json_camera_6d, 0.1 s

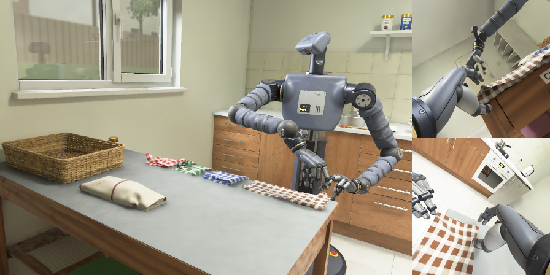R 393 171 1133, 2 99 15, 71 9 -70, 42, tips 15 19 124, 24 76 125, 6 75 126, -10 40 67, -22 39 59. L 489 226 1256, -75 53 -40, 34 83 44, 62, tips 14 -8 125, 24 -85 125, 7 -85 125, -10 -40 66, -21 -39 59. Base. Camera 463, 4 -98 -21
{"right": {"position": [0.393, 0.171, 1.133], "rotation": [0.703, -0.122, 0.700, 0.710, 0.090, -0.698], "gripper": 0.042, "thumb": [0.015, 0.019, 0.124], "index": [0.024, 0.076, 0.125], "middle": [0.006, 0.075, 0.126], "ring": [-0.010, 0.040, 0.067], "little": [-0.022, 0.039, 0.059]}, "left": {"position": [0.489, 0.226, 1.256], "rotation": [-0.569, -0.194, 0.800, 0.343, 0.827, 0.444], "gripper": 0.062, "thumb": [0.014, -0.008, 0.125], "index": [0.024, -0.085, 0.125], "middle": [0.007, -0.085, 0.125], "ring": [-0.010, -0.040, 0.066], "little": [-0.021, -0.039, 0.059]}, "base": [0.000, 0.000, 0.000]}

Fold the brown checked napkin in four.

{"right": {"position": [0.393, 0.171, 1.133], "rotation": [0.703, -0.123, 0.700, 0.710, 0.090, -0.698], "gripper": 0.042, "thumb": [0.015, 0.018, 0.124], "index": [0.024, 0.075, 0.126], "middle": [0.006, 0.075, 0.126], "ring": [-0.010, 0.040, 0.067], "little": [-0.022, 0.039, 0.059]}, "left": {"position": [0.486, 0.234, 1.254], "rotation": [-0.554, -0.193, 0.810, 0.299, 0.862, 0.410], "gripper": 0.062, "thumb": [0.015, -0.009, 0.125], "index": [0.024, -0.085, 0.125], "middle": [0.007, -0.085, 0.125], "ring": [-0.010, -0.041, 0.065], "little": [-0.021, -0.039, 0.060]}, "base": [0.000, 0.000, 0.000]}
